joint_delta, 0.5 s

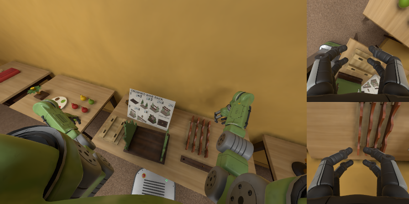R joints 26 16 54 28 139 120 31, 553 -422 218, 0 0 -100, 13 99 0, 24, tips 18 -20 147, 18 20 146, -18 20 146, -18 -20 147. L joints 61 8 48 49 132 132 -91, 320 620 216, 0 0 -100, 95 31 0, 51, tips 18 33 147, 18 -34 147, -18 -34 147, -18 34 147. Torso joints 821. Base. Camera 108 13 911, 61 10 -79, 17 -99 0

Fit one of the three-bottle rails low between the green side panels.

R500466360557585330641501t500500500i500500501m500501500r500500500 L500500500500500500500501t500500500i500499500m500499500r500501500 B500500500
